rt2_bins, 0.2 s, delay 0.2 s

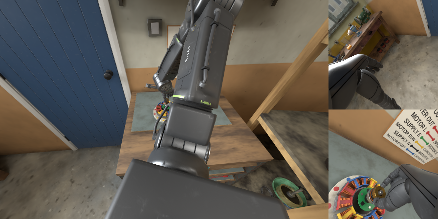R 200 -612 978, 0 -1 -100, -12 -99 1, 14, tips 13 21 104, 13 56 106, 6 38 53, -9 35 47, -18 35 43. L 505 263 1066, 0 0 -100, -100 0 0, 81, tips 13 10 103, 18 -89 104, 3 -90 105, -11 -90 102, -24 -88 86. Base. Head -75 43. Camera 75 -81 1405, 19 -71 -68, -97 -26 0

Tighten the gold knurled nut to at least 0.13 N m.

0 127 128 128 128 128 48 255 128 128 128 128 128 128 128 128 128 128 128 128 128 128 128 128 128 128 128 128 128 0 128 128 128 128 128 128 128 128 128 128 128 128 128 128 128 128 128 128 128 128
